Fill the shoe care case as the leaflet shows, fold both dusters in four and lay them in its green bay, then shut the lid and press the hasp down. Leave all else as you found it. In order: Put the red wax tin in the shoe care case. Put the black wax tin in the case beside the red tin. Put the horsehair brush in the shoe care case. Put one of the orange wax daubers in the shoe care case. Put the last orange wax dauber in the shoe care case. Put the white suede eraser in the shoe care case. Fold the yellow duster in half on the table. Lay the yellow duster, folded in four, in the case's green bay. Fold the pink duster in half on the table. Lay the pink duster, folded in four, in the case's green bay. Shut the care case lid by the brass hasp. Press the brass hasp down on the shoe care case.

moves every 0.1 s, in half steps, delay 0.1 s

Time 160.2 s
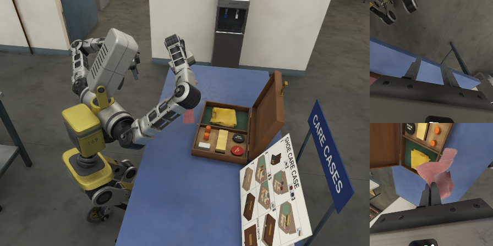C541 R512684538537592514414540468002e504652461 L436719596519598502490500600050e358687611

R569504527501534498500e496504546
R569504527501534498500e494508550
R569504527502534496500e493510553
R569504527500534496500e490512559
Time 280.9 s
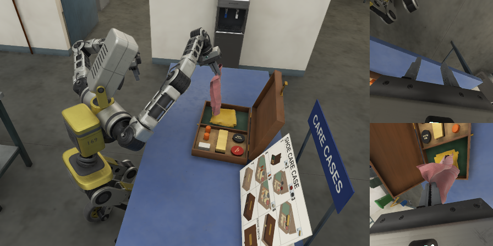C541 R546685551549586489416551518003e496658491 L438720595520598502492500600050e361688612

R510554497506500524500
R526548493502500512500
R545536490499500497500
R556528488496500488500e510512496
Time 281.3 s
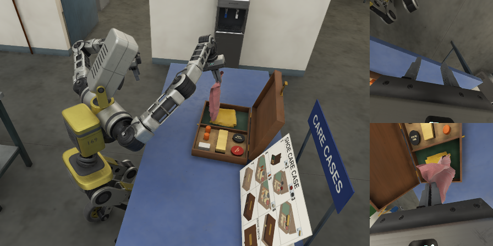C541 R549696550537593492410538520003e502663490 L438720595520598502492500600050e361688612

R562528486496500483500e510510496
R560530485497500481500
R559534487498500484500
R556536488498500484500
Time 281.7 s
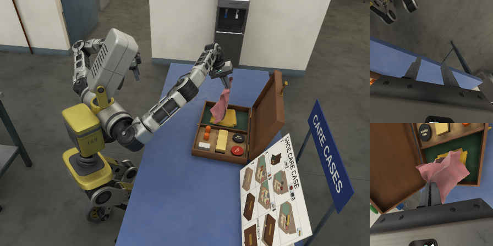C541 R561702547547588489414548519003e505666489 L438720595520598502492500600050e361688612

R554540489497500486500
R551544490497500486500
R548546489498500488500
R542550491499500493500
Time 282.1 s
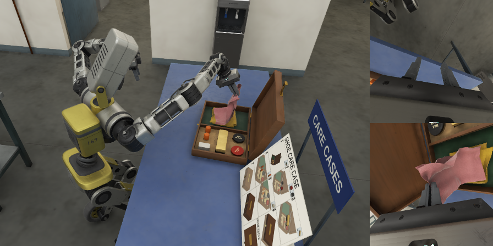C541 R574711545556582488420557518003e508671488 L438720595520598502492500600050e361688612

R535554493
R519558497500500504500
R497556501504500512500
R469542507506500522500
